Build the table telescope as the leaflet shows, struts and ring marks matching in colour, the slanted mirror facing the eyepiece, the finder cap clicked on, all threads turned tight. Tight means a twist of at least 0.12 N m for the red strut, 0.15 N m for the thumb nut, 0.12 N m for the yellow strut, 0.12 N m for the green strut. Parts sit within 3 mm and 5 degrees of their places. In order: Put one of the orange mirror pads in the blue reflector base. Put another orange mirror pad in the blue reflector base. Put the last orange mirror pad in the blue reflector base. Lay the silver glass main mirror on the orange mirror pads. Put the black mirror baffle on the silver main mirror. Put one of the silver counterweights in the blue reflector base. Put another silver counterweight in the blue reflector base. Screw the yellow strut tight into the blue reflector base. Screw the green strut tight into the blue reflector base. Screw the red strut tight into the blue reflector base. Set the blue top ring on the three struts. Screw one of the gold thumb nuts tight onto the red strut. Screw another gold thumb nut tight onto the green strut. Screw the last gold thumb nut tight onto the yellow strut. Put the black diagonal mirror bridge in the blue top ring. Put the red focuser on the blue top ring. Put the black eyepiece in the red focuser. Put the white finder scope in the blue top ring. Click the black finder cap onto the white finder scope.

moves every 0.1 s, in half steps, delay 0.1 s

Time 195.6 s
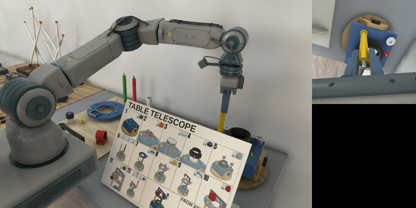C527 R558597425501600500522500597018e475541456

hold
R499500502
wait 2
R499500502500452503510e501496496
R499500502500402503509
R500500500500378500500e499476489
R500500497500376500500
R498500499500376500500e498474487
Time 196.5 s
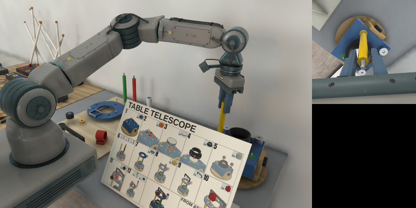C527 R558598426500600500467500594027e475538454

R500498500502376501500
R499498502500376500500e496472486
R499500502500376500500
R499500502500378500500e498476485
R501500498500378500500
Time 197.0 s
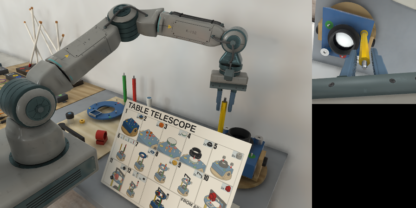C527 R558598426500600500401500511027e474531451

R500500497500376500500
R500498500500376500500e497472479
R500498500500376500500
R500500500499376502500
R498500499500378500500e501474474
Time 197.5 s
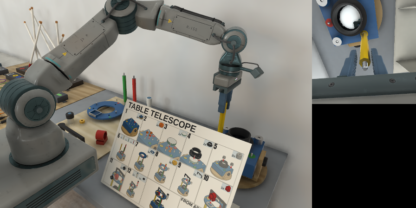C527 R558597426501600500447500415027e473524445

R500500500502378501500
R500500500500376500500
R501498498500376500500e501476472
R498498499500376500500
R499500502500376500500
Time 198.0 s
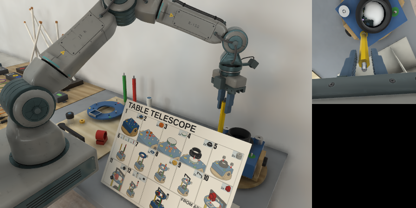C527 R558597425501600500553500415027e473517437

R500500500502378501500e504480469
R500500500502378501500
R502502501500376500500
R500500500500376500500
R498498499500378500500e502488470
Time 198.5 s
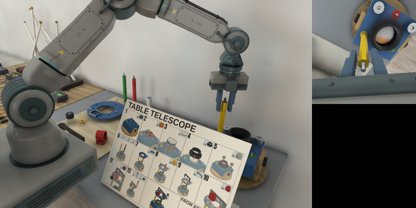C527 R558597426500600500599500512027e474511429

R500498500500378500500
R499500502502376501500
R500500500502384501500e507492471
R500500497501426498500
R499500502500472500500
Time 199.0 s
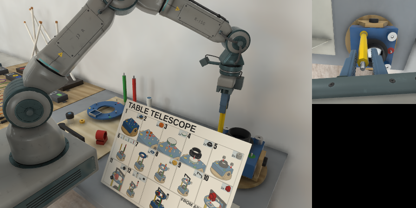C527 R558597426500600500535500594027e476509420

R499500502500496500500
hold
hold
R500500500500550500482
R500500500500600500500
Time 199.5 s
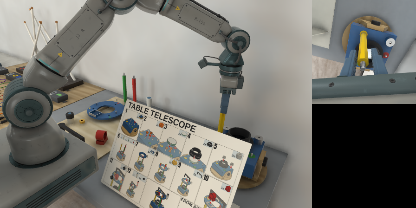C527 R558597426500600500523500597027e476508420

R502500501498622499500e494512537
R502500501497624500500
R502500501497624500500
R502500501498624499500
R502500501497624500500e495520539
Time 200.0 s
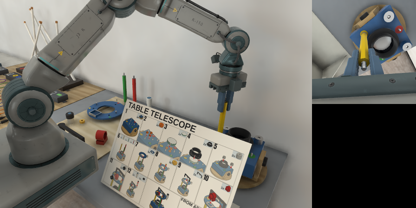C527 R558597425500600500595500532018e474511427

R502500501497624500500
R502500501497624500500
R500500500497624500500e500526537
R502500501497624500500
R502500501497622500500
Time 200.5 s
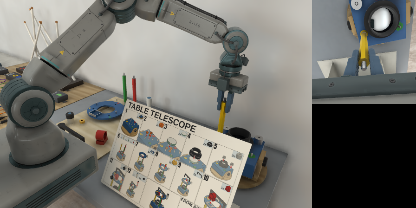C527 R557597425500600500570500428018e473516436

R502500501497622500500e501528533
R502500501499624502500
R502500501499624502500e502532531
R502500501497624500500
R502500501497624500500
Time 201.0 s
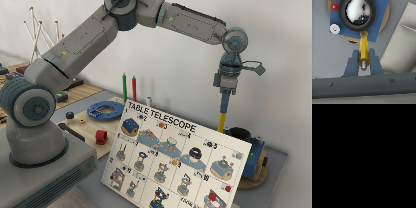C527 R557598426499600500466500406018e474522444

R502500501497624500500e503532524
R500500500499624502500
R502500501499622502500e503532521
R502500501499622502500
R502498501499624502500e504532520
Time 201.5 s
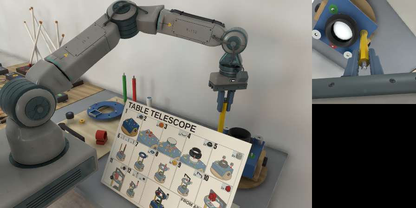C527 R557598426500600501401500490018e474530450

R500500500499624502500
R502498501499624502500
R502498501499624502500e507532514
R502500501499624502500
R500500500499624502500e506530511
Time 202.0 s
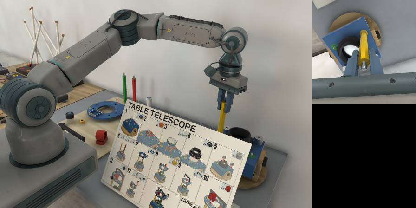C527 R558598426501600501448500585018e474537454

R500500500500614503500
R500498503502574501500
hold
hold
hold
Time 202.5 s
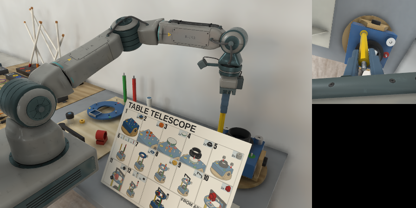C527 R558598425501600500523500597018e475541456

R502500501502450501510e501496496
R500500500502400501509
R498500499500378500500
R498498499500376500500e498474487
R500498500500376500500
